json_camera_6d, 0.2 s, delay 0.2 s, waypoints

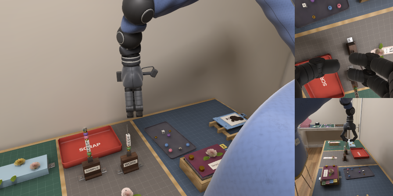R -46 50 754, 3 90 44, 10 43 -90, 13, tips 0 -18 158, 15 17 160, -15 17 160. Camera 609, -1 -89 -46
{"arm": {"position": [-0.046, 0.050, 0.754], "rotation": [0.994, -0.072, 0.082, 0.105, 0.430, -0.897], "gripper": 0.013, "thumb": [0.000, -0.018, 0.158], "index": [0.015, 0.017, 0.160], "middle": [-0.015, 0.017, 0.160]}}

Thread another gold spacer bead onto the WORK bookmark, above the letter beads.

{"arm": {"position": [-0.010, 0.075, 0.828], "rotation": [0.925, -0.189, 0.330, 0.379, 0.405, -0.832], "gripper": 0.013, "thumb": [0.000, -0.018, 0.159], "index": [0.015, 0.017, 0.159], "middle": [-0.015, 0.016, 0.159]}}
